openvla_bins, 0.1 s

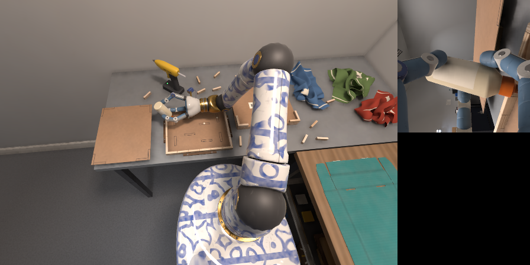R -142 -97 771, -99 11 0, 10 86 51, 46, tips 0 -31 146, 25 15 145, -28 17 146. Base. Head -6 60. Camera 702, 0 -50 -87

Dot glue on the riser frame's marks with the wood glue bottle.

128 128 123 128 128 128 56 128 128 128 128 128 128 128 128 128 128 128 128 128 128
